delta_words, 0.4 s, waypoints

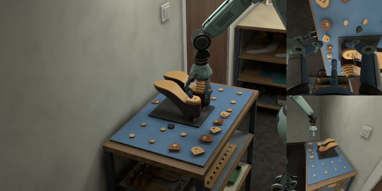R 191 792 1471, 0 100 0, -45 0 89, 68, tips 0 -42 146, 36 21 146, -36 21 146. Base. Camera 1001, -3 47 88, 100 7 0

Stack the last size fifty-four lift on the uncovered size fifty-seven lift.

R right 9 down 36 near 46 cw 39 open 1t500500500i500500500m500500500 B500500500
